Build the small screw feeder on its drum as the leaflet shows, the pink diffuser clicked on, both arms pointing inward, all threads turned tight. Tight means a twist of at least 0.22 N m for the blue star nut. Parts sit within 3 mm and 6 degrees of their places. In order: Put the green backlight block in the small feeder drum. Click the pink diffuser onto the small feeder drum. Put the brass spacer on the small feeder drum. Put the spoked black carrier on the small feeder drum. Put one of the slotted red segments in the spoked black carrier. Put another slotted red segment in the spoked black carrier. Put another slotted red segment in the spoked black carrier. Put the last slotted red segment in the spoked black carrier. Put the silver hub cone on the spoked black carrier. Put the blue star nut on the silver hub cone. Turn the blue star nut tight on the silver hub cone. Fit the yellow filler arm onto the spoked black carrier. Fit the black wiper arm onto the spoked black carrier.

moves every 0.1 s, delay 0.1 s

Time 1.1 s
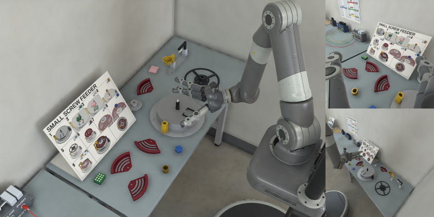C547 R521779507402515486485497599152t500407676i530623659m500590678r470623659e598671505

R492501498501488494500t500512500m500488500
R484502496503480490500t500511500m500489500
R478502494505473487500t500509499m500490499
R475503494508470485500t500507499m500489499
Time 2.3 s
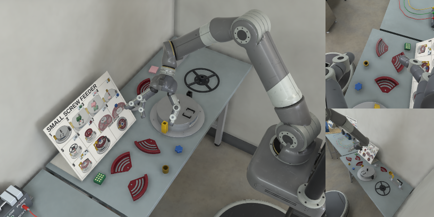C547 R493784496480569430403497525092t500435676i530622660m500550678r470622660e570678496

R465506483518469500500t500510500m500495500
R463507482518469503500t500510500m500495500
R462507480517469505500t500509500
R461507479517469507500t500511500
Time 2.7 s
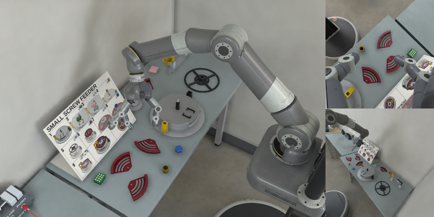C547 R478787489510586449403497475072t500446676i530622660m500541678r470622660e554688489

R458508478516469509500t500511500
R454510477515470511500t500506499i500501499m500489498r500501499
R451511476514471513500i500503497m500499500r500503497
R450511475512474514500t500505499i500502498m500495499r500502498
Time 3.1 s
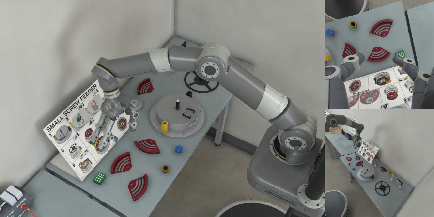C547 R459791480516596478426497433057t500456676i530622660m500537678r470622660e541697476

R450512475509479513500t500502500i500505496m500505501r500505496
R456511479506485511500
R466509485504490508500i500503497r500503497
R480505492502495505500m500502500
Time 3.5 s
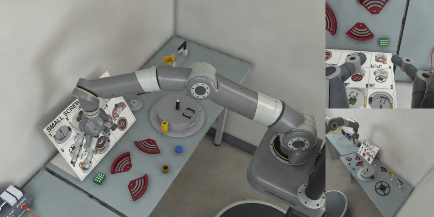C547 R437796470503600495452497413054t500459676i530624658m500536678r470624658e532708466

R493502498
hold
R500500501
hold
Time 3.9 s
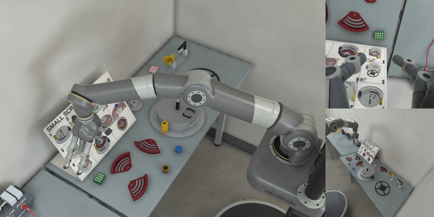C547 R431797467499600497456497410056t500459676i530624657m500538678r470624657e530712464

hold
R501502500
R501506500e500506497
R500513500e500513497
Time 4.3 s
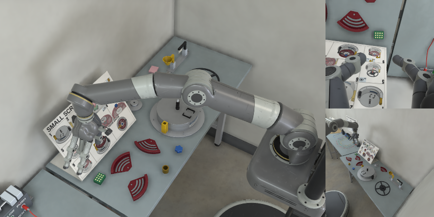C547 R431797467499600497456497410056t500459676i530625657m500538678r470624657e530712464

R500519500e500518499
R500523501e500521500
R501526500e499523501
R500524500e500522501
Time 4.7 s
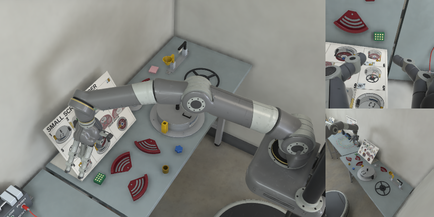C547 R431806467499600497456497410056t500459676i530625657m500538678r470625657e530720463

R500521500e500521500
R500519500e500520500
R500519500e500520500
R500520500e500520500
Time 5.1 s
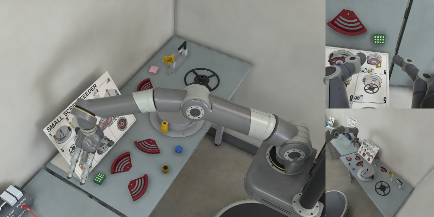C547 R431816467499600497456497410056t500459676i530625657m500538678r470625657e529729463

R501520500e500520500
R501520500e500520500
R500520500e500521500
R500520500e500521500
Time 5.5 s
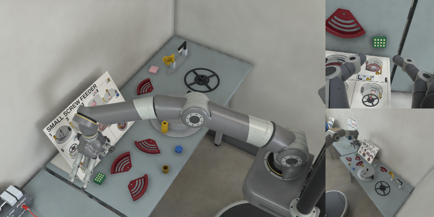C547 R432825467499600497456497410056t500459676i530625657m500538678r470625657e530738463

R500521500e500522500
R500519501e500521500
R500514501e500518499
R500507500e500511499
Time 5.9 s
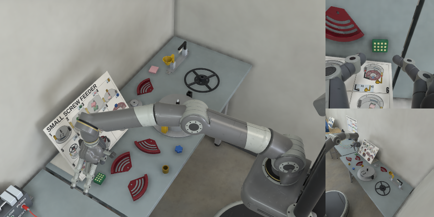C547 R431834467499600497456497410056t500459676i530625657m500538678r470625657e530748463

Re500504500
hold
hold
hold
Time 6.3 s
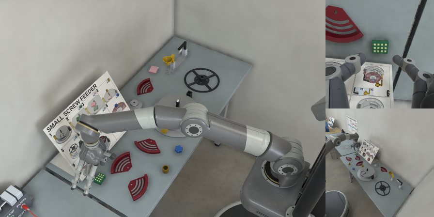C547 R431836467498600497456497410056t500459676i530625657m500538678r470625657e530751463

hold
R501510498500499500500
R502520497
R502525497500499500500
R501524498
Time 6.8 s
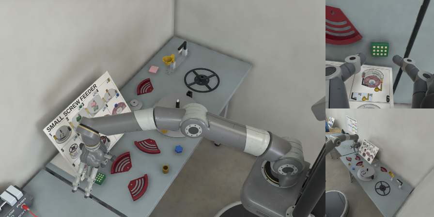C547 R432840467499600497457497410056t500459676i530625657m500538678r470625657e529752463

R501519499
R500512499
R500506499
hold
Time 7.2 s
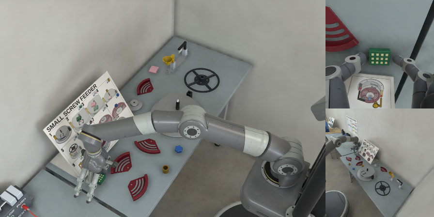C547 R432849466499600497457497410056t500459676i530625657m500538678r470625657e528754463

R500500500
hold
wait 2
R500499500t500504500m500496500
Rt500505500m500495500
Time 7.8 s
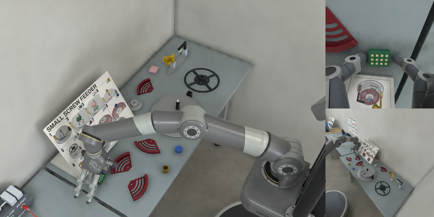C547 R432849466499600497457497410056t500459676i530625657m500538678r470625657e528754463

Rm500495500
Rt500505500m500495500
Rt500505500m500495500
Rt500505500m500495500
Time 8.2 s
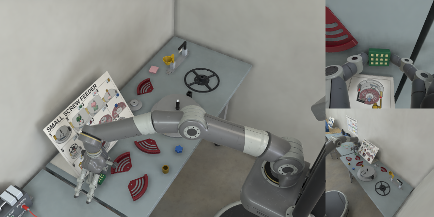C547 R432849466499600497457497410046t500463676i530625657m500533678r470625657e528754463

Rt500503499m500494498
Rt500512497i500495505m500480494r500495505
Rt500521493i500493506m500467487r500493506
Rt500525491i500493506m500464485r500493506
R501498501t500526491i500492506m500464485r500492506
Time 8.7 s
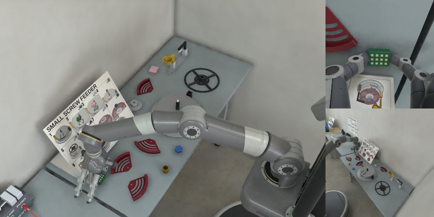C547 R432849466499600497457497410040t500466676i530621660m500529677r470621660e528754463

R503489503i500492506r500492506
R507480507500499500500i500492506r500492506
R519477516i500492505r500492505
R530479525500499499500i500492505r500492505
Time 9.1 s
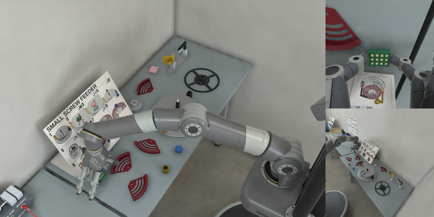C547 R433846467499600497457497410039t500467675i530613666m500529677r470613666e530750464

R538481532i500493504r500493504
R542484534i500493504r500493504
R544486535500501500500
R544487536i500495502r500495502
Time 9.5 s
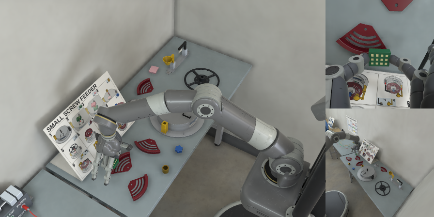C547 R449837481499600497458497409039t500467675i530603673m500529677r470603673e542732471

R545489535500502500500
R545490535500503500500i500497501r500497501
R545490535500503500500i500496502r500496502
R545491535501503500500
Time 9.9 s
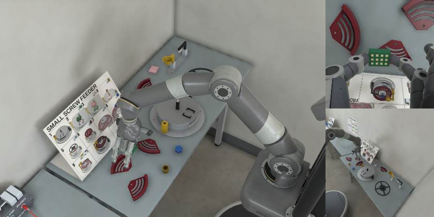C547 R467832495497600497456496410039t500467675i530598675m500529677r470598675e557718478

R545492535501503500500
R545492535500504499500
R544493536500504499500
R544495536500503500500
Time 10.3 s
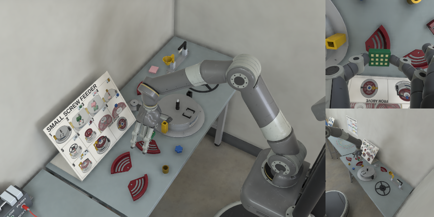C547 R489828512496600498451497413039t500467675i530594677m500529677r470594677e571709481

R544495536500503500500
R544496537500502499500
R543497538500501498500
R542498538
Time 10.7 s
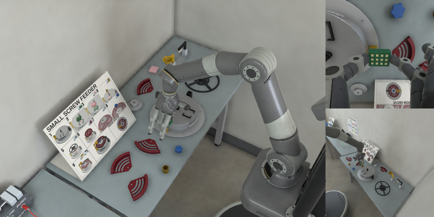C547 R509826529495600499448497415039t500467675i530594677m500529677r470594677e582704484

R542500538499501499500
R540502536499501498500
R531506529500500498500
R520508519500499499500
